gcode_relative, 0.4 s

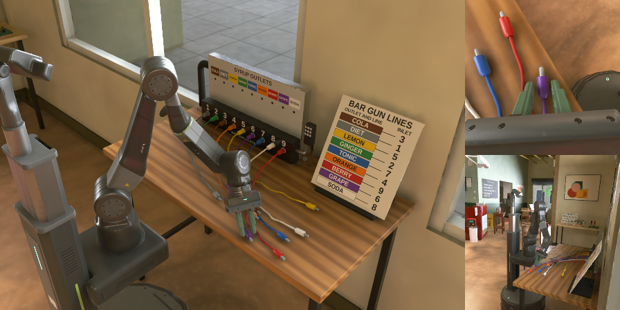R 318 -353 21, -21 -45 -87, -90 44 0, 27. Base. Camera -513 -1095 1061, 59 58 -56, 70 -72 0

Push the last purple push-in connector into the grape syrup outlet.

G91 G1 X0.5 Y0.7 Z0.3 A0.0 B0.0 C0.0 S0.2
